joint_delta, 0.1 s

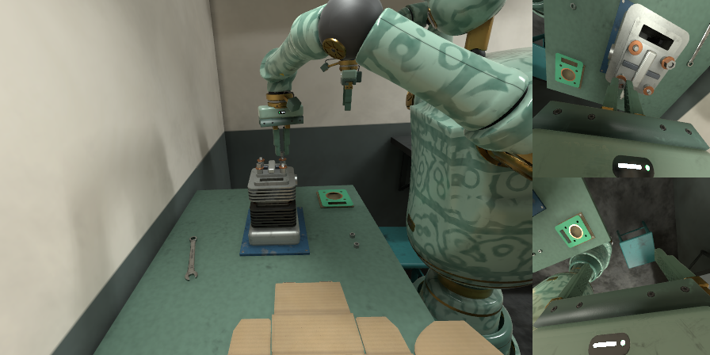R joints 31 142 -18 126 161 -85 35, 301 -412 297, 0 0 -100, 0 -100 0, 110. L joints 134 -3 -119 75 -73 88 145, 492 -44 234, 0 0 -100, 95 31 0, 12. Torso joints 281. Base. Camera 380 678 458, 20 -90 -38, -98 -19 -6

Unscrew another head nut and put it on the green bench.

L505499502495502509492488 B500500500
